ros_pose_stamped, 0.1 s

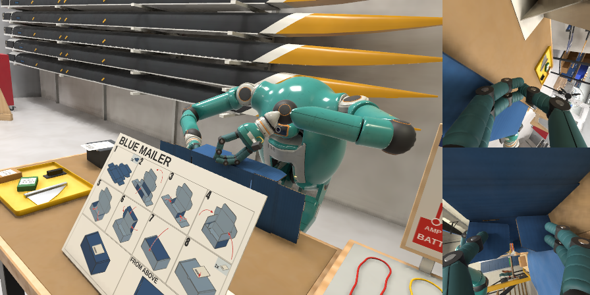R 516 -138 82, 66 72 -20, -15 -14 -98, 95, tips 0 -57 146, 12 55 147, -12 56 146. L 582 12 173, 47 -56 -68, 51 -45 73, 0, tips 0 12 143, 12 4 143, -12 6 141. Base. Camera 1250 510 465, -77 -57 -29, -62 78 10
right_pose: {position: {x: 0.5163, y: -0.1385, z: 0.0822}, orientation: {x: -0.720, y: 0.289, z: -0.225, w: 0.590}}
right_gripper: {position: 0.0952}
right_thumb: {thumb_x: 0.0000, thumb_y: -0.0566, thumb_z: 0.1455}
right_index: {index_x: 0.0115, index_y: 0.0553, index_z: 0.1466}
right_middle: {middle_x: -0.0115, middle_y: 0.0560, middle_z: 0.1463}
left_pose: {position: {x: 0.5818, y: 0.0125, z: 0.1731}, orientation: {x: 0.843, y: 0.356, z: 0.118, w: 0.385}}
left_gripper: {position: 0.0000}
left_thumb: {thumb_x: 0.0000, thumb_y: 0.0118, thumb_z: 0.1433}
left_index: {index_x: 0.0115, index_y: 0.0040, index_z: 0.1427}
left_middle: {middle_x: -0.0115, middle_y: 0.0056, middle_z: 0.1408}
base: {forward: 0.0000, left: 0.0000, turn_left: 0.000}

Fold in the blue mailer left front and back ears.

right_pose: {position: {x: 0.5198, y: -0.1103, z: 0.0855}, orientation: {x: -0.691, y: 0.275, z: -0.239, w: 0.624}}
right_gripper: {position: 0.0974}
right_thumb: {thumb_x: 0.0000, thumb_y: -0.0586, thumb_z: 0.1454}
right_index: {index_x: 0.0115, index_y: 0.0556, index_z: 0.1465}
right_middle: {middle_x: -0.0115, middle_y: 0.0558, middle_z: 0.1464}
left_pose: {position: {x: 0.5812, y: 0.0107, z: 0.1528}, orientation: {x: 0.842, y: 0.359, z: 0.114, w: 0.385}}
left_gripper: {position: 0.0013}
left_thumb: {thumb_x: 0.0000, thumb_y: 0.0114, thumb_z: 0.1432}
left_index: {index_x: 0.0115, index_y: -0.0055, index_z: 0.1465}
left_middle: {middle_x: -0.0115, middle_y: -0.0085, middle_z: 0.1459}
